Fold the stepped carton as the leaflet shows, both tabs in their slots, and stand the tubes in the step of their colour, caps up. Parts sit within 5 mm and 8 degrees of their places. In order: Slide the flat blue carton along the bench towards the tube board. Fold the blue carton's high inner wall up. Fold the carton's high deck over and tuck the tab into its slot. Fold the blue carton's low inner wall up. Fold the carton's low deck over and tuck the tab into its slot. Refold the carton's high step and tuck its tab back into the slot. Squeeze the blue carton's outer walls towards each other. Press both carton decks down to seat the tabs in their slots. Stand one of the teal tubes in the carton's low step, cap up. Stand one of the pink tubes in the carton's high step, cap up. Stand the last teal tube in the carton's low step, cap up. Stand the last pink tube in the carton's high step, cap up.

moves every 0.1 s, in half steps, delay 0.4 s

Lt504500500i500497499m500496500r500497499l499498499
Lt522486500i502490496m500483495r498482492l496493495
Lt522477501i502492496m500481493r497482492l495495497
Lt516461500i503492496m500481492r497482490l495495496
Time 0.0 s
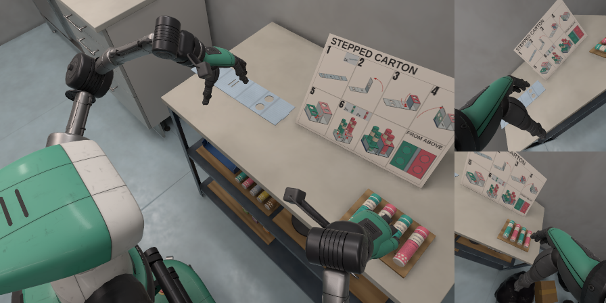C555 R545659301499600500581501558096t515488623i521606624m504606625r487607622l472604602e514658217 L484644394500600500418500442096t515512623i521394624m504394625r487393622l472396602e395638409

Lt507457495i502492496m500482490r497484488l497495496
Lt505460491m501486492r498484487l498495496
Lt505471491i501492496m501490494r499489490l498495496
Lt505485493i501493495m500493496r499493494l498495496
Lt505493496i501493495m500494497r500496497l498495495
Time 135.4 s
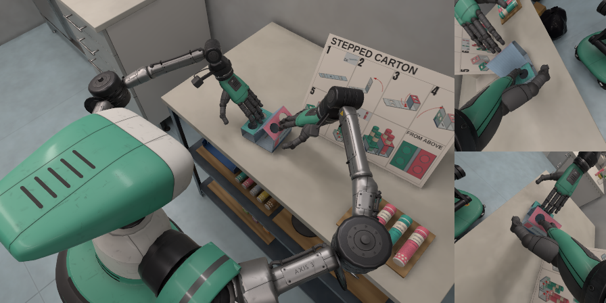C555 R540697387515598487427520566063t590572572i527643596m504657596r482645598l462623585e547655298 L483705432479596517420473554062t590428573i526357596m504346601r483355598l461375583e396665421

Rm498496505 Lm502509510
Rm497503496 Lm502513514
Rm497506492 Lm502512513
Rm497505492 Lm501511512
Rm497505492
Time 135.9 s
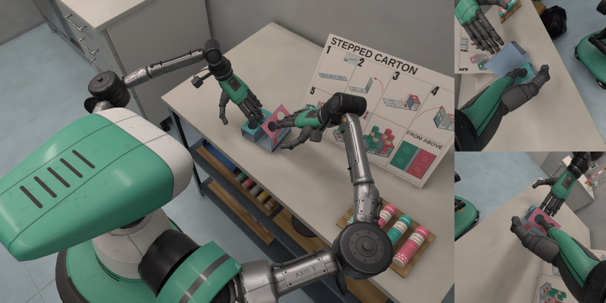C555 R538699388509599492426512567061t590572572i527643596m505653602r482645598l462623585e548658296 L482705432478596517420472553063t590428573i526357596m504344598r483355598l461375583e396665421

Rm497505492 Lm500510511
Rm497505492
Rm498504493 Lm499510511
Rm500500499 Lm499511512
Rm502497505 L498518500m499512513
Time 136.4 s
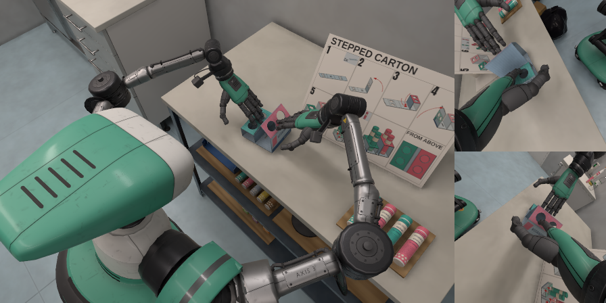C555 R539700388510599491426513566064t590572572i527643596m504658596r482645598l462623585e548658296 L483705432479596517420473553062t590428573i526357596m505345600r483355598l461375583e396665421

R502500501m503495507 L501518498m499514514
Rm505495507 L503518497m500511512
R504504499m505492510 L503518497m500508508
Rm505488514 L503520497m501504504
R504506499m504485516 L505518497m501499499
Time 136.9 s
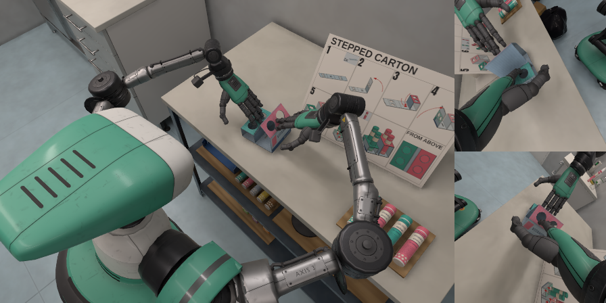C555 R538700388511599490427514566065t590572572i527643596m503660593r482645598l462623585e548658297 L483705432479596517420473553062t590428573i526357596m504345601r483355598l461375583e396665421

Rm502485516 L503518497m501500499
R502514500m500485515 Lm501498497
Rm499487512 Lm500497494
R502520500m497492507 L498518500m500499497
R502520500m496496504 L497516503m500499500
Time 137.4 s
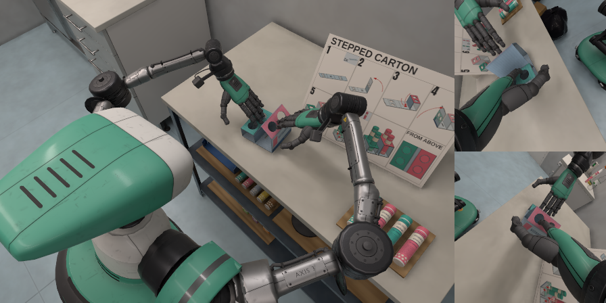C555 R539698388510599492427513567062t590572572i527643596m506655601r482645598l462623585e548658296 L483705432479596517420473553061t590428573i526357596m504347602r483355598l461375583e396665421

Rm495498501 L495514505m501505507
R500518502m494498501 L497514505m501505508
Rm495497502 Lm502506508
Rm495495505
Rm496492509 Lm502510512
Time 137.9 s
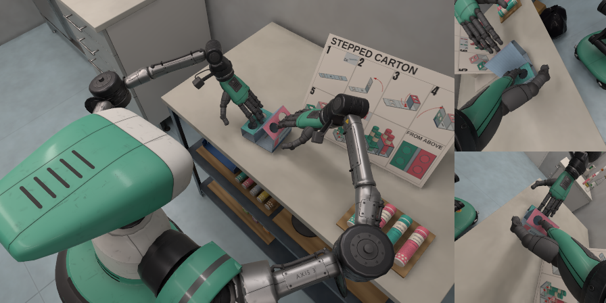C555 R539699388508599493427511567061t590572572i527643596m505652603r482645598l462623585e548658295 L483705432478596517420472553063t590428573i526357596m504344597r483355598l461375583e396665421

Rm497492510 Lm502514515
Rm497493509
R502506501m498492510 L502512500m501511512
R504498501m499489512 L503508497
R506492499m499486514 L507502494m501509509
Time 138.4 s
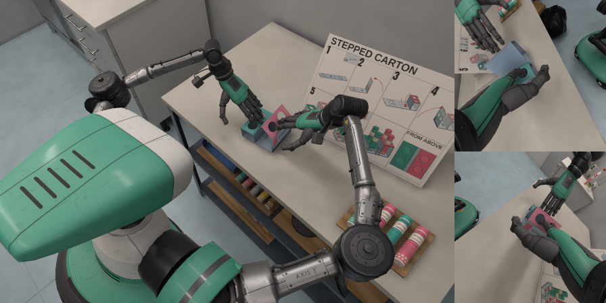C555 R539699388509599493426511566063t590572572i527643596m504656598r482645598l462623585e548658295 L482705432478596517420472553063t590428573i526357596m505343598r483355598l461375583e396665421

R508492498m500491510 L510498491m500507507
R507496496m500494505 L510500491m500505505
Rm500502496 L508502492m501503502
R502502500m500506493 Lm501499498
R500506502m500507493 Lm501494493
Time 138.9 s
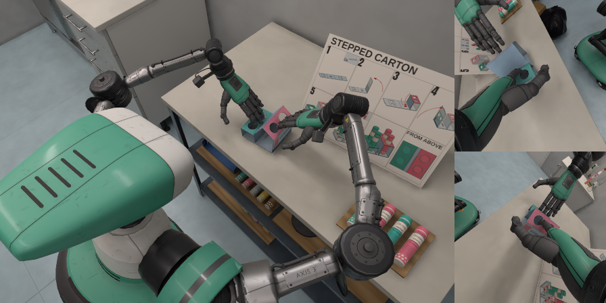C555 R539698387509599492426512566060t590572572i527643596m504651605r482645598l462623585e548658296 L483704432478596517420472553061t590428573i526357596m504347603r483355598l461375583e397665421

R499510502m500506493 L501506498m502492491
R497512503m500506493 Lm502494494
R497514503m499505492 L501504498m502497498
R497512503m499505492 L500504500m501500501
R497508503m499505492 L495502505m499503504
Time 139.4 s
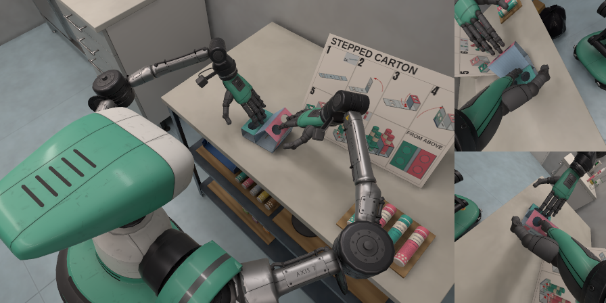C555 R540697387511599490427515566059t590572572i527643596m504649607r482645598l462623585e548657296 L485703430475595518421470553060t590428573i526357596m504349604r483355598l461375583e399664421

R498506500m499505492 L488504509m498505506
Rm499505492 L486510510m497504504
Rm500505492 L488516509m496503503
R500502502m501505492 L492518508501500504500m497504504
Rm502504493 L493520506m498509509
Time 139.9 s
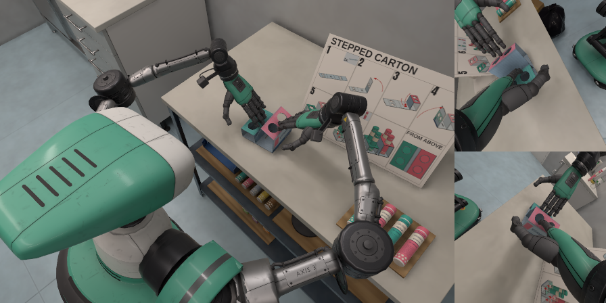C555 R539700388511599490427515566063t590572572i527643596m504657598r482645598l462623585e548658296 L485703430474595518421469553063t590428573i526357596m506344599r483355598l461375583e399664421

Rm502500499 Lm499513515
Rm502496506 Lm500514515
Rm501494508 L497514505m501513515
Rm501495507 Lm502514515
Rm500498503 Lm502513514
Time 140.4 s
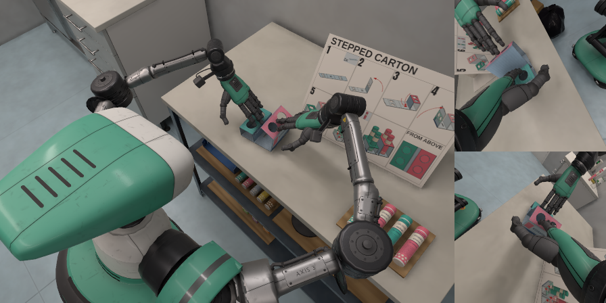C555 R539700388511599489427515566066t590572572i527643596m504663589r482645598l462623585e548658297 L483705432476595518421470554064t590428573i526357596m503342595r483355598l461375583e397665421

Rm499503496 Lm502513514
Rm499505492 L495514503m501512514
Rm499505492
Rm499505492 Lm500512514
Rm499505492 Lm499515516
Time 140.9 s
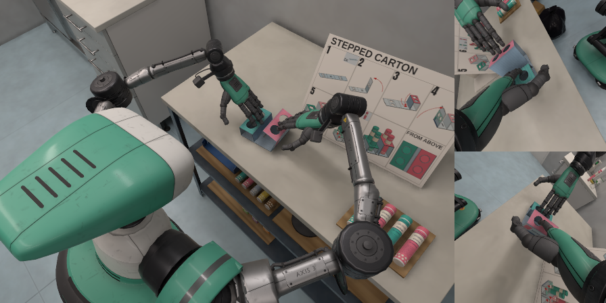C555 R539700388511599490427515566062t590572572i527643596m505656600r482645598l462623585e548658296 L483705432477596517421472554063t590428573i526357596m505343596r483355598l461375583e397666421

Rm499502496 Lm498515516
Rm500497504
Rm501494510 Lm498515516
Rm502493510
Rm503494509
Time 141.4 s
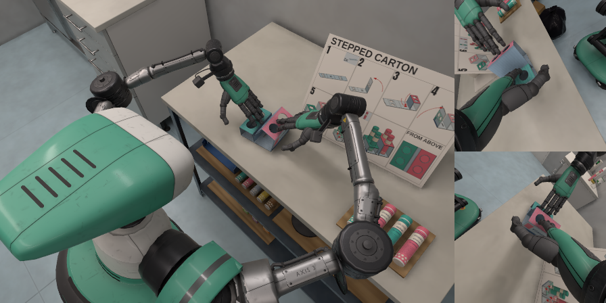C555 R539700388511599490427515566066t590572572i527643596m504663589r482645598l462623585e548658297 L483705432477596517420472553064t590428573i526357596m505342597r483355598l461375583e397666421

Rm503493509 Lm500515516
Rm503494507
Rm503500499 Lm501515516
Rm503506492
Rm502506492 Lm501515516
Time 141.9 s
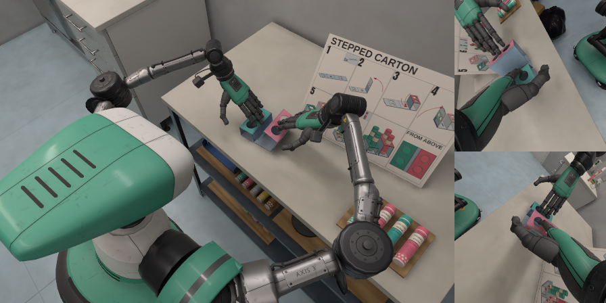C555 R539700388511599490427515566063t590572572i527643596m504657598r482645598l462623585e548658297 L483705432478596517421472554063t590428573i526357596m504343597r483355598l461375583e397666421

R497502503m502506492
R490500509m500505492 L497514503
R485498514m499501497
R481498517m498498502
R481500517m498491511
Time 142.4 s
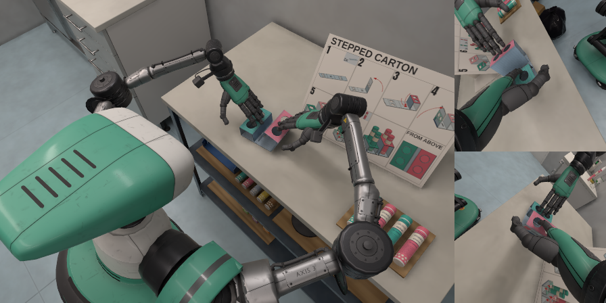C555 R539700388511599490427515567063t590572572i527643596m505658597r482645598l462623585e548658296 L483705432478596517420472554063t590428573i526357596m505343598r483355598l461375583e396666421

R481502517m498488515 Lm499515516
R485504516
R489506513m500491510 Lm499514515
R494510508m501493508 Lm499512513
R499510504m502498503 Lm499511512
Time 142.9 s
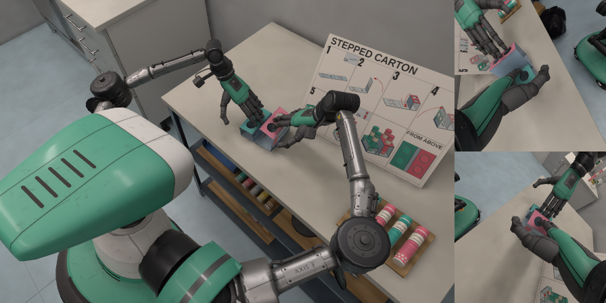C555 R536700390511599490427515566063t590572572i527643596m504658595r482645598l462623585e547657299 L483705432478596517420472554063t590428573i526357596m505344598r483355598l461375583e397666421

R502512501m503502498 Lm499509511
R502512500m503505494 Lm500509510
Rm502507491 Lm500508509
Rm501507491 Lm500507508
R500502502m500503494 Lm500509510
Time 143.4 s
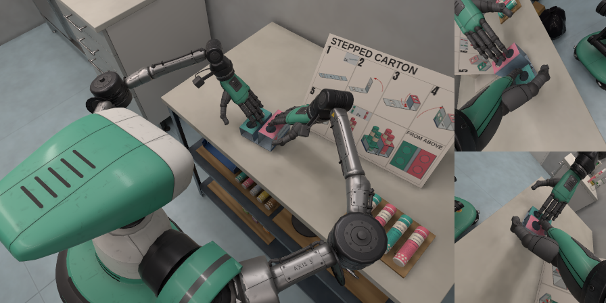C555 R533700392511599490427514566059t590572572i527643596m504650607r482645598l462623585e546658301 L483705432478596517420472554063t590428573i526357596m504344598r483355598l461375583e397666421

Rm498500499 Lm500512513
Rm498496505 Lm499515516
Rm499496506
Lm499515516
R502494501m500494508 L497510503
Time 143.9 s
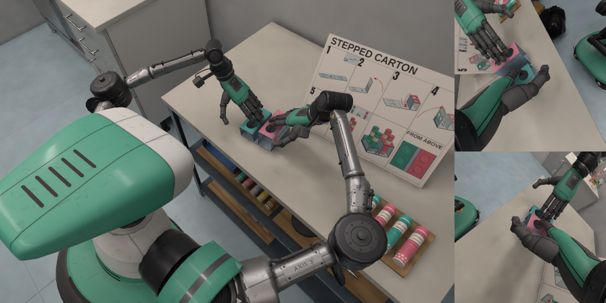C555 R533702392511599490427515566064t590572572i527643596m506658595r482645598l462623585e547658301 L483705432477596517420472554064t590428573i526357596m505342596r483355598l461375583e397666421

R503480503497498497500m500491510 L499502502
R513468495494498493500m500490511 L498492500m499515515e510484500
R528468481489498490500m500494506 L498486500m500516515
R540478468487500487500m500503497 L495482503
R543494465484500483500m500506493 L491478506m501506506
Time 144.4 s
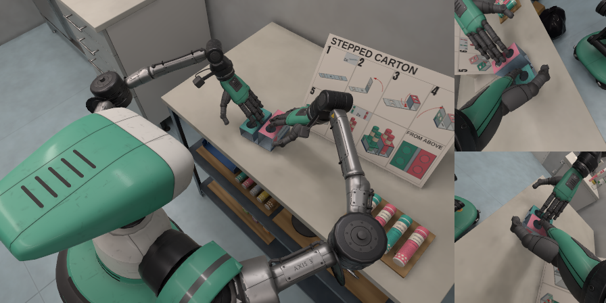C555 R533701392511599490427515566062t590572572i527643596m504655600r482645598l462623585e546658301 L483705432477596517421472554063t590428573i526357596m504344598r483355598l461375583e397666421

R534514471483500481500m500506493 L481476517504500507500m502494496
R519534483483500481500e496490509 L467474533507504513500m501488489
R503548497486500483500 L457480543512504516500m500491490
R495552505486500485500 L453488544512502516500m499495494
R491546506489500490500 L461500536512500516500m499495493
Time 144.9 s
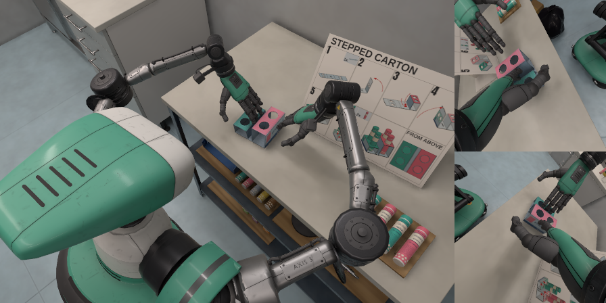C555 R541695387521596481428528563060t590572572i527643596m504650606r482645598l462623585e546653301 L482701432474595518421469553055t590428573i526357596m504359613r483355598l461375583e398663421

R491532506494500493500 L475512523510500514500
R493518506 L490518509509502510500
R497508503500500498500 L500518498
L503516495501500504500m500494492
L503516495m501494492
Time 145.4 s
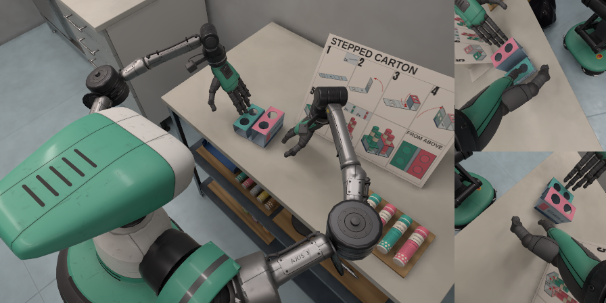C555 R543706385533589470433545559061t590572572i527643596m504653602r482645598l462623585e545653305 L472697442464590526427456551061t590428573i526357596m504347603r483355598l461375583e396660421

Lm502495492
Lm502496493
hold
hold
Lm500499499
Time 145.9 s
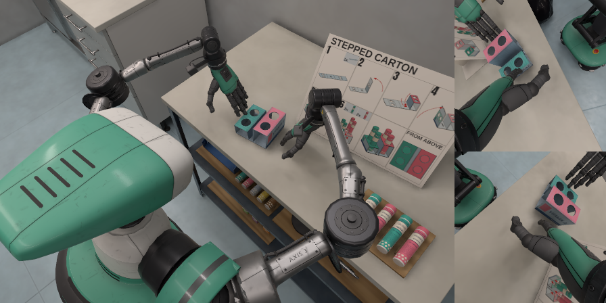C555 R542708386535588469434547559061t590572572i527643596m504653602r482645598l462623585e544654306 L471699443461588528428452550064t590428573i526357596m504341595r483355598l461375583e396660421

R500500498 Lm499501502
Lm499504507
Lm498509513
Lm498513517
Lm498514517
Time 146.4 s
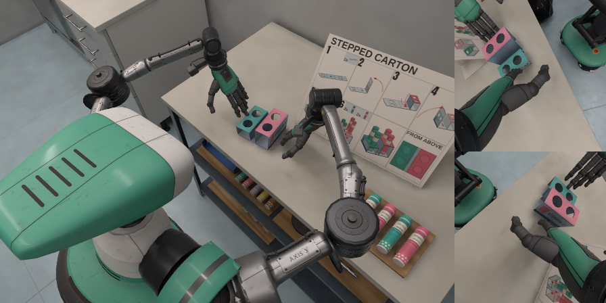C555 R542708386535588469434547559061t590572572i527643596m504653602r482645598l462623585e544654306 L471700443461587528429451550066t590428573i526357596m505338590r483355598l461375583e396661421

Lm499513515
Lm500511512
Lm500507507
Lm501499499
L500514500504500507500m501494493
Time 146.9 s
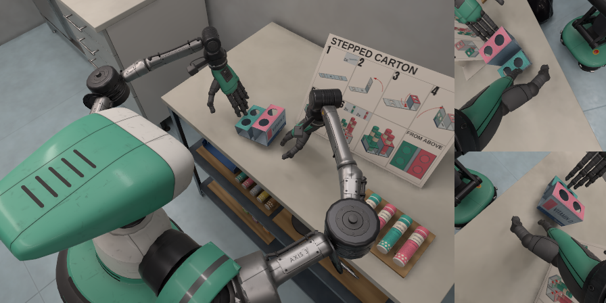C555 R542708385535588469434547559061t590572572i527643596m504653602r482645598l462623585e544654306 L471699442462588528428452551062t590428573i526357596m504345600r483355598l461375583e396660421

Lm502494493
Lm501494492
hold
L503496497m499494492
L509492494m498495492
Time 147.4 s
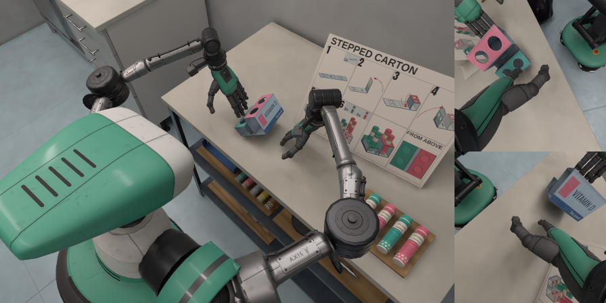C555 R542708386535588469434547559061t590572572i527643596m504653602r482645598l462623585e544654306 L471700443461588528429452551061t590428573i526357596m505348604r483355598l461375583e396661421

L513490493m498495492
L512490491m499499498
L512490491m500502503
L512492491m501503504e512490499
L513494493m501502503
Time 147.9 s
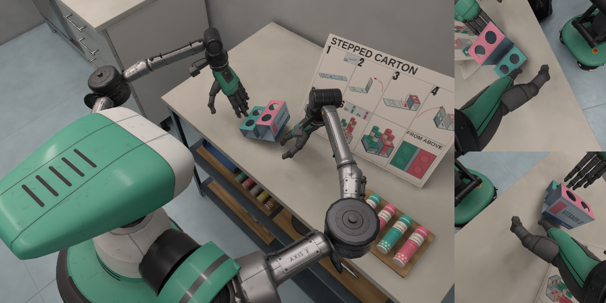C555 R542708386535588469434547559061t590572572i527643596m504653602r482645598l462623585e544654306 L472700442460587529429450550064t590428573i526357596m504342596r483355598l461375583e398660421

L513494493
L511494493
L511494493m500501500
L509496494
L507496494m500502502
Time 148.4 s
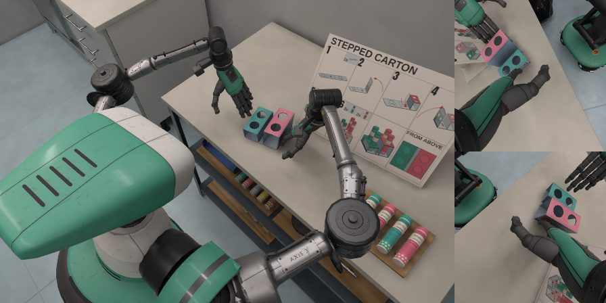C555 R542708386535588469434547559061t590572572i527643596m504653602r482645598l462623585e544654306 L475698440459587529429450550062t590428573i526357596m504345600r483355598l461375583e401659421

L503492497m500501501
L501488498
L500488500
hold
hold
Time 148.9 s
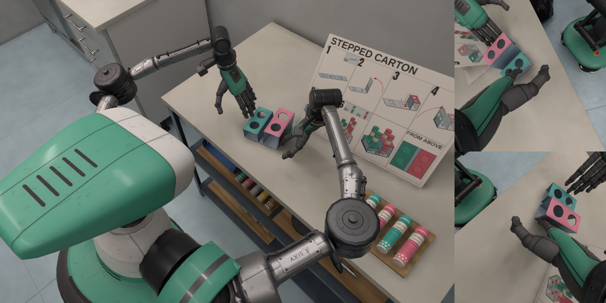C555 R542708386535588469434547559061t590572572i527643596m504653602r482645598l462623585e544654306 L478696439459587529429450550062t590428573i526357596m504346601r483355598l461375583e403658421

hold
R503498497 L482502494500486500500
R510498498500496500500 L464504488500476500500
R526498514500486500500 L464514494500480500500
R538498532500476500500 L478524501
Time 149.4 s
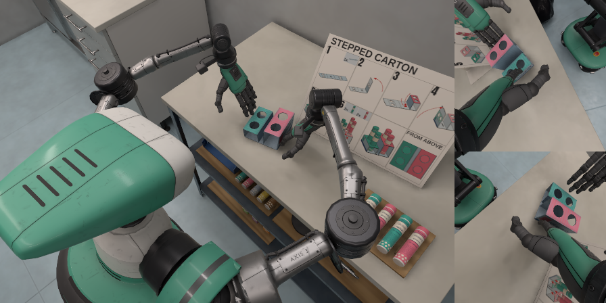C555 R542708386535588469434547559061t590572572i527643596m504653602r482645598l462623585e544654306 L478695439460587529429450550061t590428573i526357596m504347602r483355598l461375583e403658421

R528500530500482500500 L495528503
R510502516500492500500 L505524497
R495500505 L509512494
R492498502 L508504492
R491498504 L509500494
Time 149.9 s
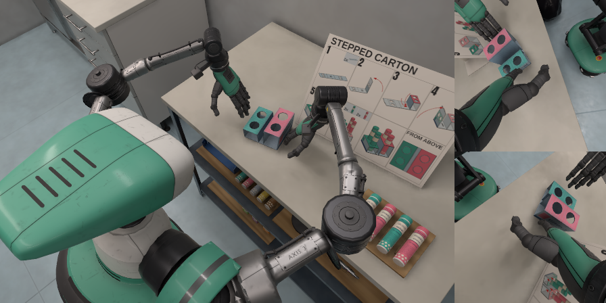C555 R547708389537588472429547553061t590572572i527643596m504653602r482645598l462623585e543655309 L472697437457587524424450541061t590428573i526357596m504347602r483355598l461375583e397659421

R489500507 L511500493
R489500507 L511500493
R491498504 L510498491
R491496504m500503497 L510498491m500497497
R491498504m500505494 L511498493m500496496
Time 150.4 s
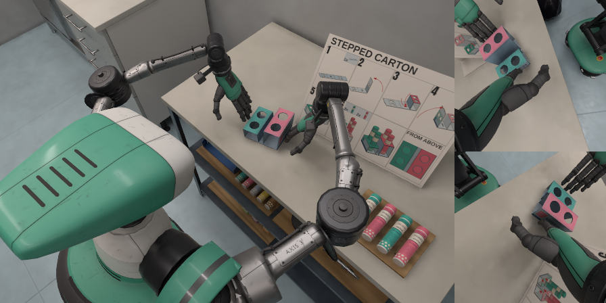C555 R547708391538589473427547550061t590572572i527643596m504653602r482645598l462623585e541655312 L474701436456587524424450542061t590428573i526357596m504347602r483355598l461375583e398661421

R491498506i500501500m500508492 L511498493i501499500m500494494
R491498506i500500501m500510488 L511500493i501500500m500491489r499499499
Ri500502498m500512485 L511500493i501498498m500487484r499498497
Ri500503496m500513483r500502497 L509500494i501495494r498496496
Ri500504494 Li501493492m500486483r498495494
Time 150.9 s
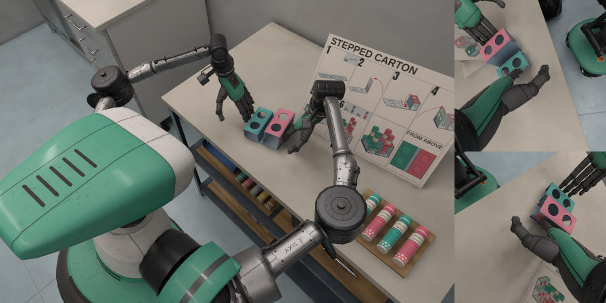C555 R546707392539588473427547550059t590572572i527642598m504649606r482645598l462623585e541655313 L476700435456586524424450541058t590428573i526358598m504352607r483356598l461375583e400661421

Ri500505493m500513483r500499500 Li501494492m500487483r499496495
Ri500505493m499513483 Lm500487483r500498497
Ri500505493m499513482r500499501 Li500495493m500487483r500497496
Ri500505494 Lr500498497
R493498504i500504496 L507498494m501489485r500499499e500492500
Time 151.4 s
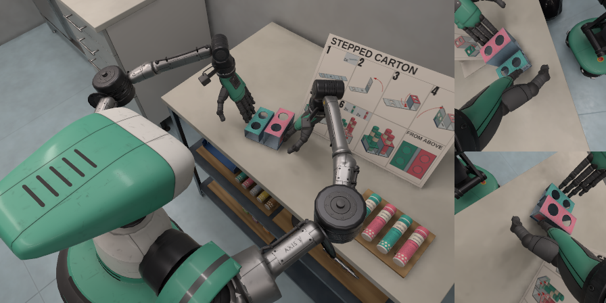C555 R546707392539588473428548550059t590572572i527643597m505649606r482646597l462623585e540655313 L476700435455586524424449541060t590428573i527356597m504350605r482354597l461375583e401661421

R498500500i500502499m500511486 L502498500i501495493m501488483r501498497
R503500497m500509489 L499498502m502488482r501499499
R505500495i501499502m501507492 L496498501i502496493m502491487
R507492494 L496498501i501500500m501495492
R507482494i500499501m502505494 L494498501i500503504m499495492r500501501
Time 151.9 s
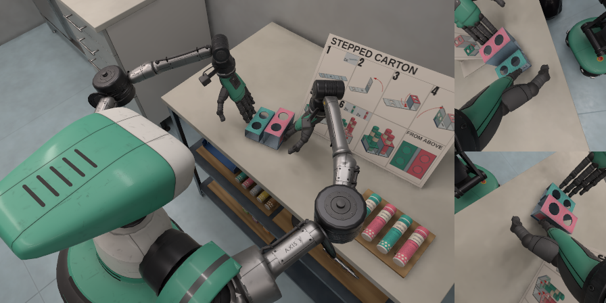C555 R546708392539588472428548550061t590572572i526645595m504651603r482645597l462623585e540655313 L476701435455586525424449541062t590428573i526355595m504348604r482353596l461375583e401660421

R507468494i500501498m502503496 Li499503504m498495492
R505456495m502500501 L498498500i499504506m497495492r500502502
R503454497i500503496m500496505 Li499503504m497495492
R498464500500500500500m498495505 Lm498495492
R497482503m498501499 Lm500499499
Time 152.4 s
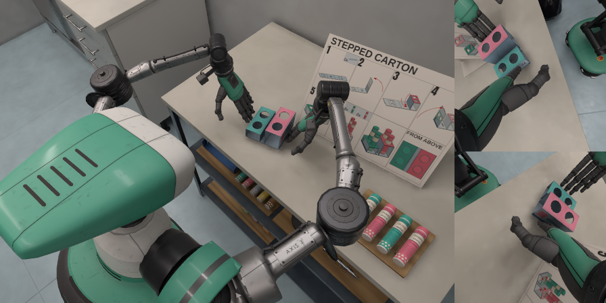C555 R548707391539588473427547550063t590572572i527643598m505656598r483645597l462623585e541654312 L475701436456586524424450541066t590428573i528352591m506343598r483353595l461375583e399660421

R497492503m499505494 Lm502505508
Rm500506492 Lm503509512
Rm500505492 Lm504511514
Rm500503495 Lm501507507
Rm500502497 Lm499501501
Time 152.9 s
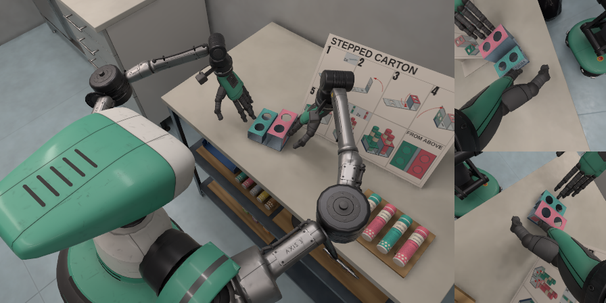C555 R549698390538588473427547550060t590572572i526644597m504651606r482645597l462623585e541651312 L475700436456587524424450542066t590428573i527356597m502338589r483355597l461375583e399660421

R500500502500498500500m500501498 L503500495500498500500m499497497
R499500504 L508500490
R497500505500498500500m500502498 L510500489500498500500m500499499
R495498505 L507498494
R493498506m500503496 L505498497
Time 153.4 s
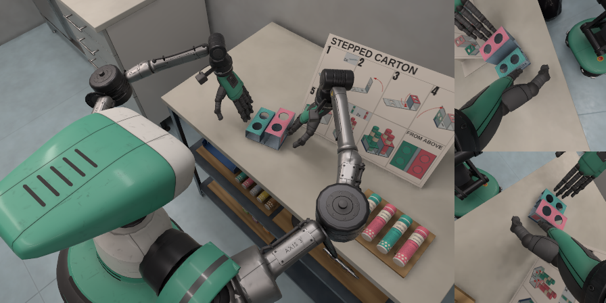C555 R549698391538588473427547550062t590572572i527644597m504655600r482645597l462623585e541651312 L475700436456587524424450542060t590428573i527356597m505350605r483355597l461375583e399660421

R491498504m500505493 L505498497m499498497
R491500504m500505492 Lm499496494
R491500504 L503500497m499493490
Rm501505492 L503500497m499489486
Rm501507491 Lm499488486
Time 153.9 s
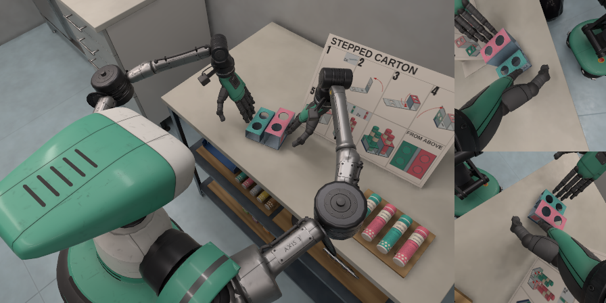C555 R548698392539588474427547549062t590572572i527644597m504653602r482645597l462623585e540651314 L476700435456587524423450541061t590428573i527356597m505349604r483355597l461375583e400660421

Rm501508490 Lm499490488
Rm501506493 Lm500491489
Rm501504496 Lm502491488
Rm500502499 Lm503492490
Ri501504494m500501500 Lm504492490
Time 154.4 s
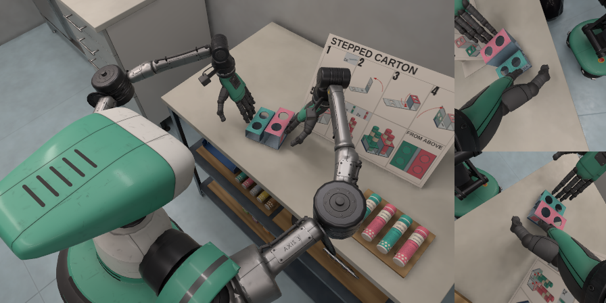C555 R547698392539588473427547550060t590572572i527644596m504651604r483645597l462623585e540651314 L476700434455586524424450540061t590428573i527356597m503349604r483355597l461375583e400660421

Ri501505493m499502499
R493500504i501505493m499505495 Lm503492490
R493502504m498508492 L505498495
R491502504i500505493m499511487 Lm500494491
R491502504m499511486 Lm498495492
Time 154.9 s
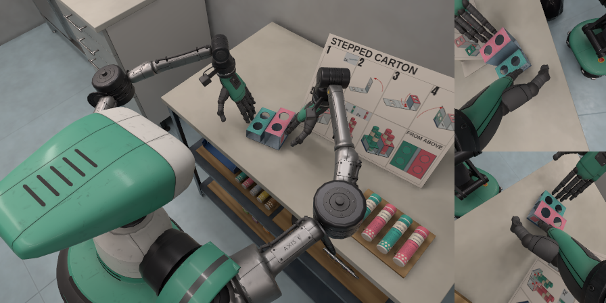C555 R547698392539588473427547549059t590572572i527643598m505649606r483645597l462623585e540651314 L477701434455586524424449540061t590428573i527356597m505347602r483355597l461375583e401660421

Ri500505493m500508490 L505498497m496494492
Ri501505493m501508489 Lm495494493
Ri502505493m502506491
Ri502505493m502505493 Li501499498m496494493
Ri502504492m502506492 L503500497500500498500i502497495m499494493r500499499
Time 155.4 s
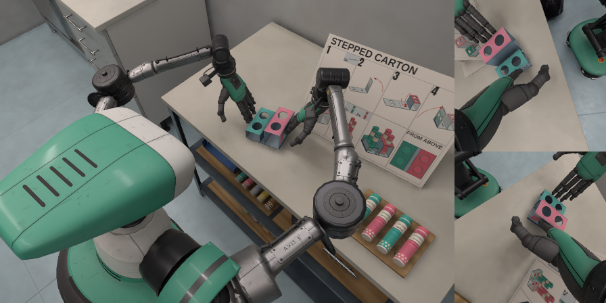C555 R547698392539588473427547549061t590572572i526645596m504652604r482645597l462623585e539651314 L477700434455586524424449540060t590428573i527356597m506350607r483355597l461375583e401660421

Li503495493m501494493
Ri500505492 Li503494492m503494493r500498498
R491500506i499505492m499506492 L505498495i503493491m505494492
Ri498505492m498506492 L507498494i502495494m505495492r500499498
R489500507i497505492m497505492 Li500497498m505494491r499497495
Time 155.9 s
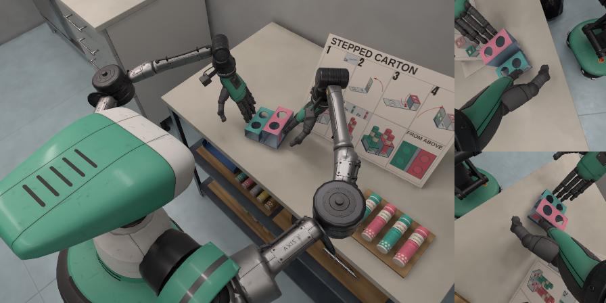C555 R547698393539588473427548549062t590572572i528646593m505653604r483645597l462623585e539651314 L477700434455586524424449540058t590428573i526358598m502352608r482356598l461375583e401660421

R489500505 L509496494i497500501m504488485r499496494
Li495499500m503489487r499497495
Ri501505492m501506492 Li494499499m501491490r498498497
Ri502504493m503506493 Li499500500m500492492r498499500
Ri504504493m504506493 Li503498498m499494494r499503505
